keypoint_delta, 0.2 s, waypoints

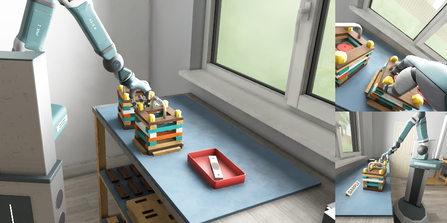R -97 537 1353, -3 99 13, 94 -1 34, 11, tips 13 28 124, 15 64 125, 7 43 71. Base. Camera 714, 1 38 92, 100 -3 0

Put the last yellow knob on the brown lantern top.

R500504478495492545507492533t501497500i500504500m500500502 B500500500
